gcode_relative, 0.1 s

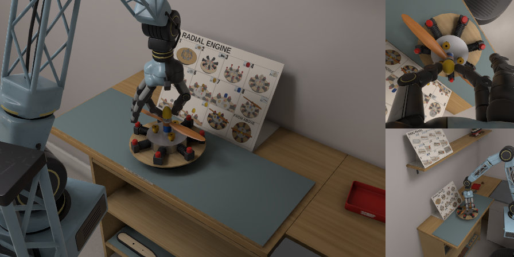R 551 -130 1076, 1 -2 -100, -41 91 -2, 24, tips 0 -28 175, 30 96 176, 0 20 178, -30 95 176. Base. Camera -526 -553 1844, 77 24 -59, 31 -95 1

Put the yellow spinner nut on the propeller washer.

G91 G1 X0.0 Y-0.1 Z-1.8 A0.0 B0.0 C0.0 S9.4
